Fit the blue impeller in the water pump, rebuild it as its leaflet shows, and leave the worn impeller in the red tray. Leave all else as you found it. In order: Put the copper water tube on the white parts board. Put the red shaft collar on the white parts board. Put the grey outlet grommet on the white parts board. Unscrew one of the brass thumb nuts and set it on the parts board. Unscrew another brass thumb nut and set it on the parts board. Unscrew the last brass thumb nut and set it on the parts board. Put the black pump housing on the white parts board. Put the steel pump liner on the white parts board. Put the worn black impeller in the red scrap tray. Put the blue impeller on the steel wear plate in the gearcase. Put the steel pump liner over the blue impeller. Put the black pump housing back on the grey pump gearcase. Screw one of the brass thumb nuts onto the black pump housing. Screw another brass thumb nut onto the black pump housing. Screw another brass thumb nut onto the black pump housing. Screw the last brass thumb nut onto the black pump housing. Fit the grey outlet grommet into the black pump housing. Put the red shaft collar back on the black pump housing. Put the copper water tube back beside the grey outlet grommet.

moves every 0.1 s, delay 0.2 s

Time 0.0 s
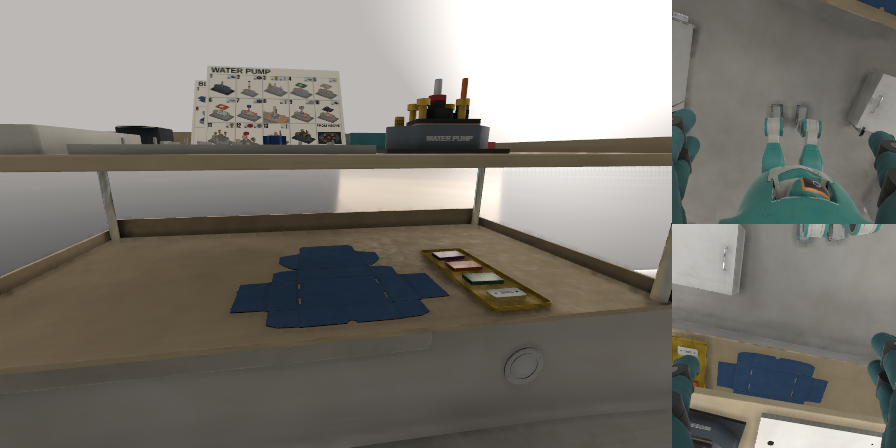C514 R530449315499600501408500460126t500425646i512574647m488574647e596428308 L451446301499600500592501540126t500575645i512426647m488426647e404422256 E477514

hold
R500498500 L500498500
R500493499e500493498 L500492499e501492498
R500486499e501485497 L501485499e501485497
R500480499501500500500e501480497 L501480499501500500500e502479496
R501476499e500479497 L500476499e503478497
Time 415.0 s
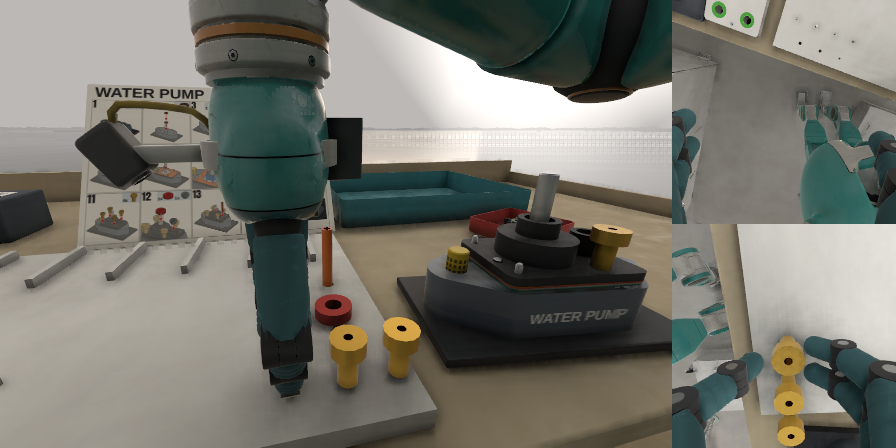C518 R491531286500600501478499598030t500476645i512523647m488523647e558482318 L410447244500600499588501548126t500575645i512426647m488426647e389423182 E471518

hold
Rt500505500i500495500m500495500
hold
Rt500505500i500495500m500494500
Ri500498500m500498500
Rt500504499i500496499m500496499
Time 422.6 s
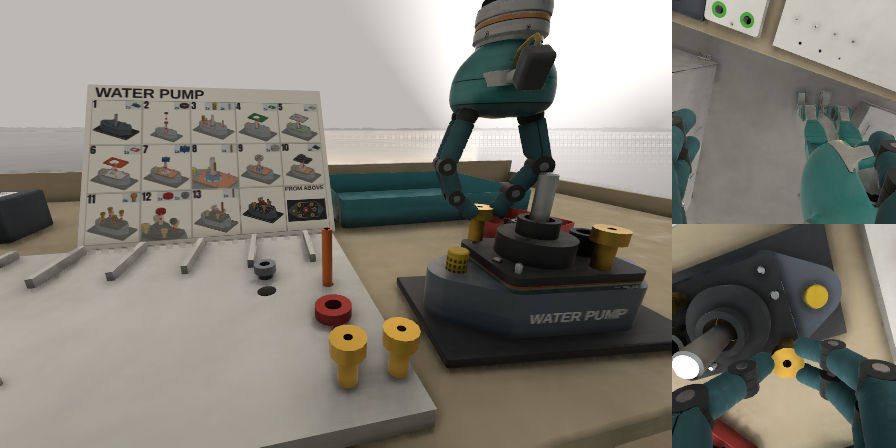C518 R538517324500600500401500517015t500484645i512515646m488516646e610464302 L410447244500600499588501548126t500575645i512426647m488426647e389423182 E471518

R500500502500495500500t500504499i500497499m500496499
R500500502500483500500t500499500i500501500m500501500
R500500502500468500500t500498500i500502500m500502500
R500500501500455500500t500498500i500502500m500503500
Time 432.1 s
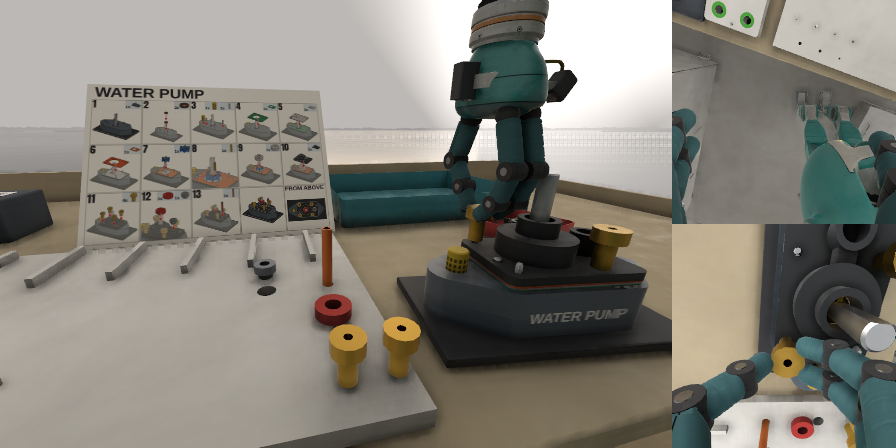C518 R537517324500600500520500402017t500483644i512517646m488518646e609466302 L410447244500600499588501548126t500575645i512426647m488426647e389423182 E471518

R501500500500557499500t500511496m500490497
R501500500500558500500t500513495i500490497m500488496
R501500499501559500500t500514494i500489496
R500500499501559499500m500488496
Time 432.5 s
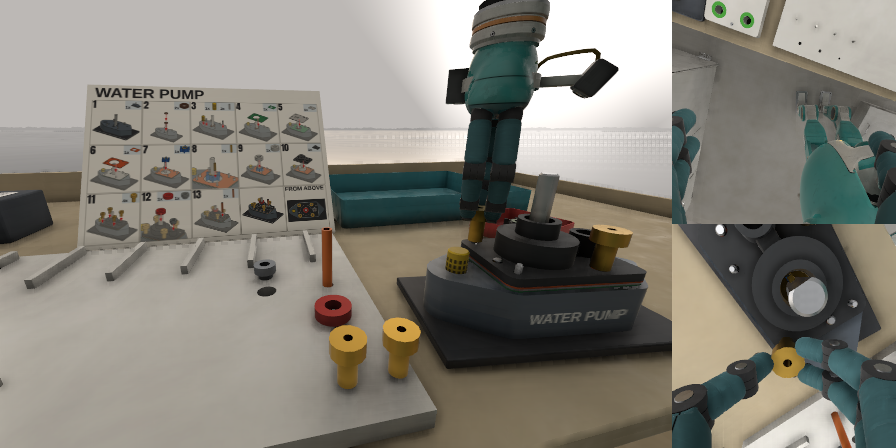C518 R538517324500600500448500414016t500484644i512517646m488517646e609465302 L410447244500600499588501548126t500575645i512426647m488426647e389423181 E471518

R500500499500559500500t500514494
R500500499500554500500
R500499500500534500500
hold
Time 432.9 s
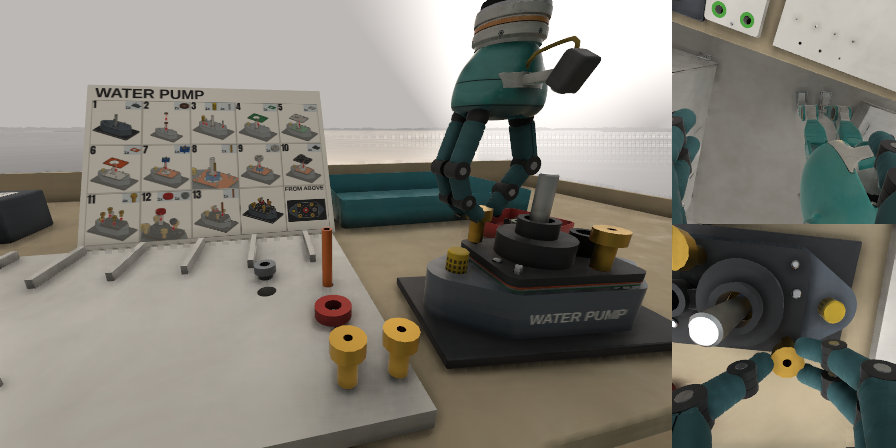C518 R538517324500600500401500487016t500484644i512516646m488517646e610465302 L410447244500600499588501548126t500575645i512426647m488426647e389423182 E471518

R500500500500502500500
hold
hold
R500500500500499500500t500511496i500492498m500491497
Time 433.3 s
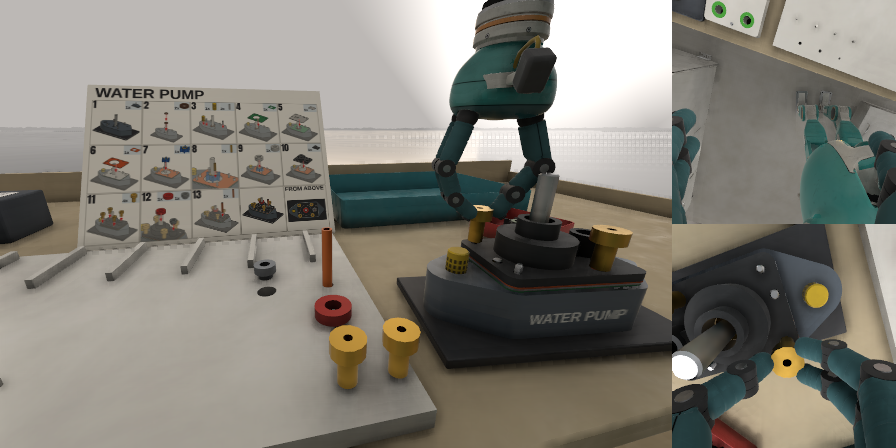C518 R538517324500600500402500517016t500484644i512516646m488517646e610464302 L410447244500600499588501548126t500575645i512426647m488426647e389423181 E471518

R500499501500495500500t500504499i500497499m500497499
R500499501500483500500t500499500i500501500m500501500
R499500501500469500500t500498500i500502500m500502500e498498501
R499500501500455500500
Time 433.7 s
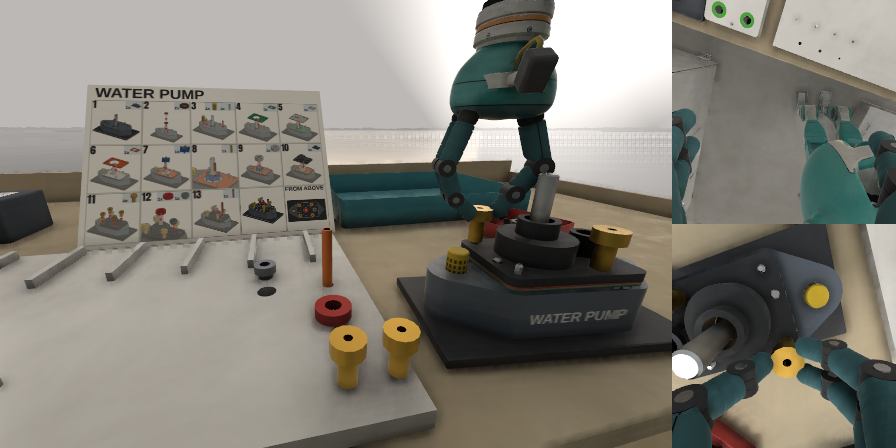C518 R538517324500600500401500514017t500483645i512517646m488517646e610464302 L410447244500600499588501548126t500575645i512426647m488426647e389423181 E471518

R500500501500446500500
R500501500499443500500
R500500500499442500500
R499500501500441500500
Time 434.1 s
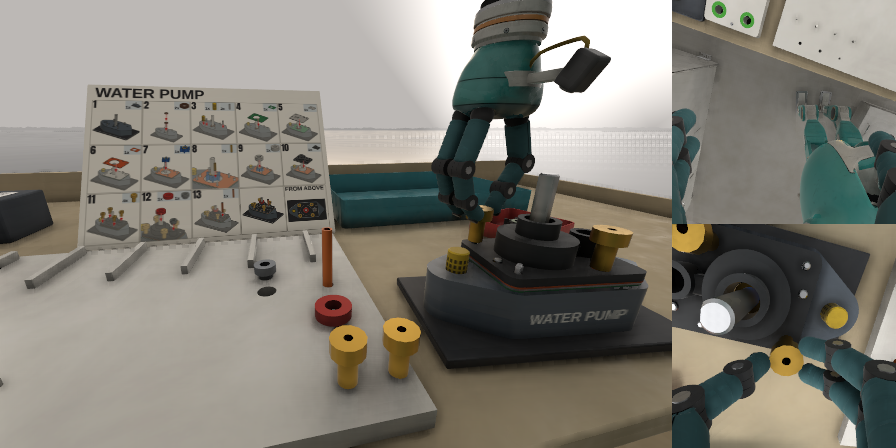C518 R538517324500600500418500443021t500481645i512519646m488519646e610465302 L410447244500600499588501548126t500575645i512426647m488426647e389423181 E471518

R499500501500441501500
R499500500500442500500
R499500500500446500500e499500501
R499500500500467500500
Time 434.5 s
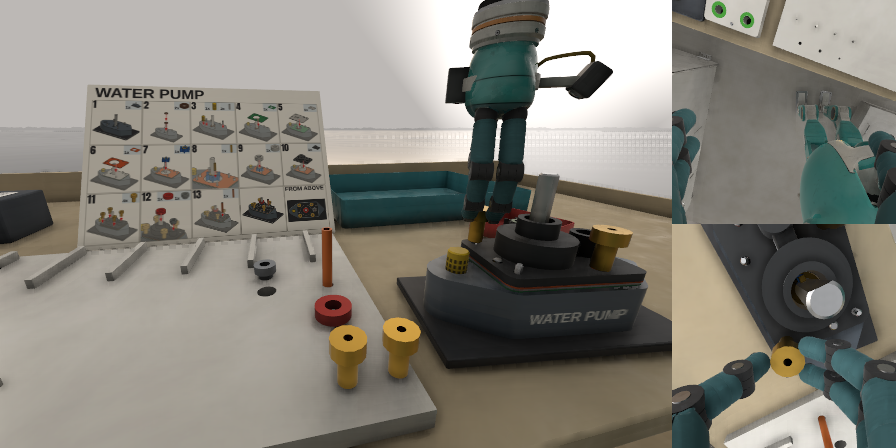C518 R538517324500600500481500402021t500481645i512519646m488519646e609466302 L410447244500600499588501548126t500575645i512426647m488426647e389423181 E471518

R500500500500488500500
hold
Ri500498499
Rt500503500i500496500m500497500
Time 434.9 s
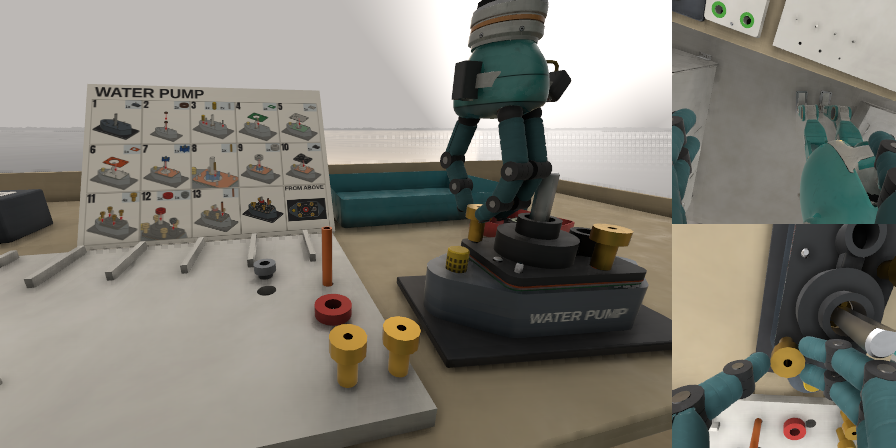C518 R537517324500600500533500406021t500481645i512519646m488519646e609466303 L410447244500600499588501548126t500575645i512426647m488426647e389423182 E471518

R500500500500501500500t500503501m500496501
R500500500500502500500t500500501i500501501m500499501
R500500500500503500500t500504498i500498499m500498499
R500500500500506500500t500509496i500493497m500493497
R500500500500516500500t500513494i500489496m500490496
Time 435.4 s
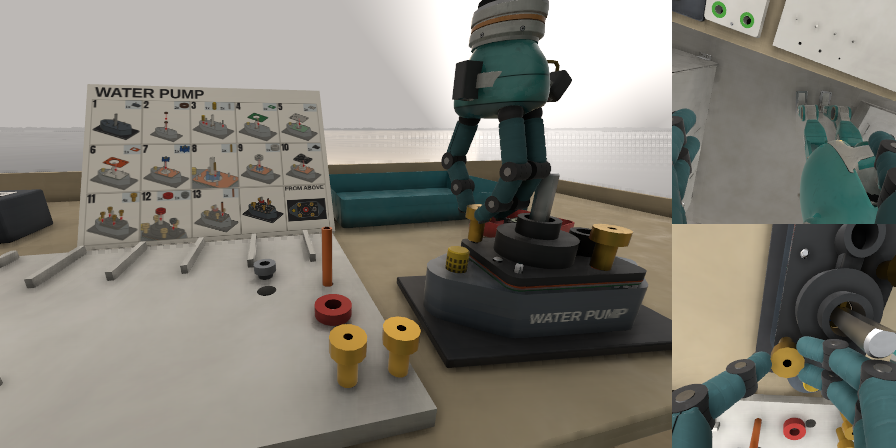C518 R537517324500600500531500405019t500482646i512518647m488518647e609466302 L410447244500600499588501548126t500575645i512426647m488426647e389423182 E471518

R500500500500529500500
R501500500500543500500t500513495i500489497m500490497
R501499500500553500500t500510497i500492498m500492498
R501499500500557500500t500511496m500492497
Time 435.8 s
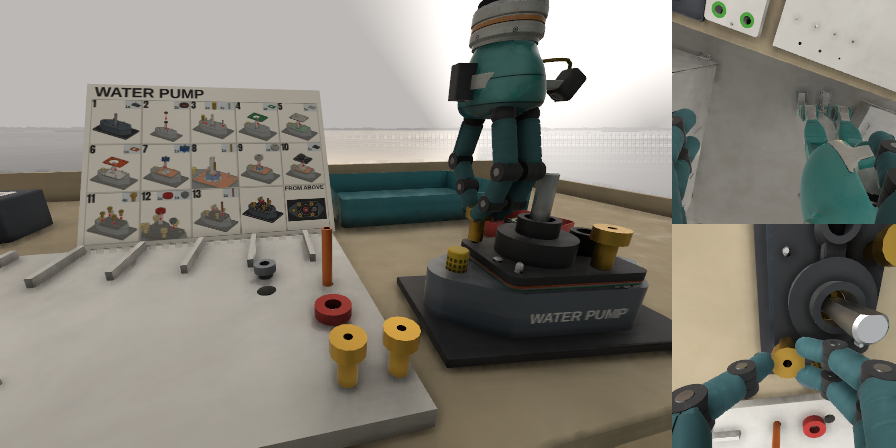C518 R538517324500600500498500400015t500484644i512517646m488517646e609466302 L410447244500600499588501548126t500575645i512426647m488426647e389423182 E471518

R500500500500559499500t500513495i500490497m500490497
R500500499500559499500t500514494i500488496m500489496e501494499
R500500499501558500500t500515493m500488495
R500500499501558500500
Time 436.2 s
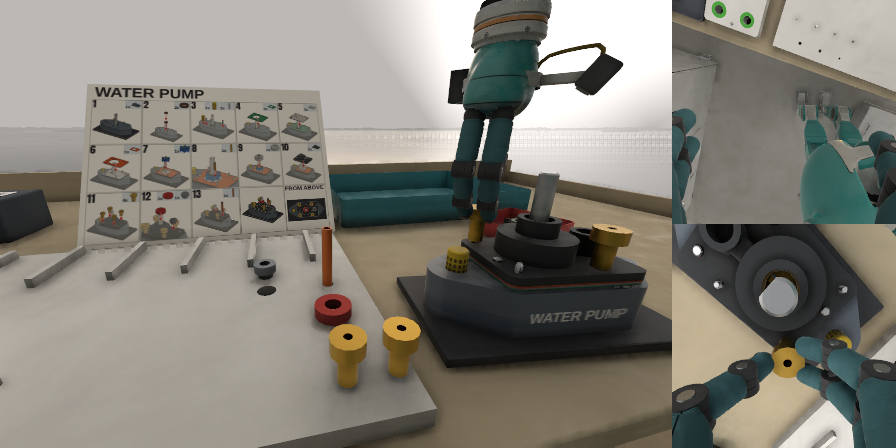C518 R538517324500600500430500429015t500484645i512517646m488516646e609465302 L410447244500600499588501548126t500575645i512426647m488426647e389423182 E471518

R500500500500554500500m500489496
R500500500500534500500
R500500500500513500500t500513495i500491497m500491497
Rt500514494i500489496m500490496
